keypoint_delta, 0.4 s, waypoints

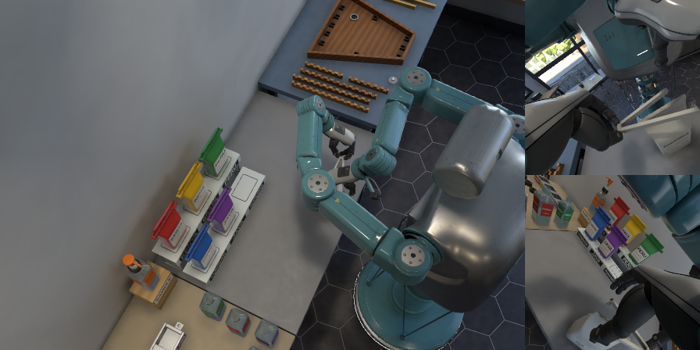R 142 1425 660, 0 100 0, -98 0 18, 77, tips 15 1 125, 21 93 126, 4 93 125. L 168 1447 798, -1 98 -17, -100 1 10, 3, tips 14 -38 123, 21 -63 125, 4 -49 123. Base. Camera 1641, -6 89 45, 100 6 0

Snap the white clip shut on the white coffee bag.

R501505500494500501503499499t500500500i500499500m500501500 L500524500504499498495499499t504488496i500512496m500500500 B500500500
